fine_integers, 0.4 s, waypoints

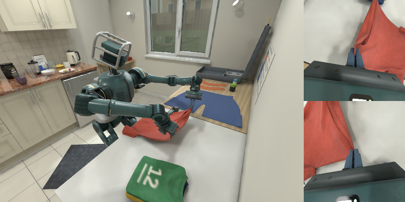R 552 -106 940, 11 46 -88, 99 -13 6, 3. L 550 183 941, 12 -62 -77, -98 -20 0, 3. Base. Camera 797 -615 1460, -51 70 -49, 82 57 -3
55230,-10625,93983,-20940,-18579,-5882,338,55019,18251,94103,20222,-16545,7164,259,0,0,0

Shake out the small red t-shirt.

58241,-10710,90929,-22723,-19119,-5502,606,58011,18657,90942,21749,-15766,7069,55,-4,-1,0
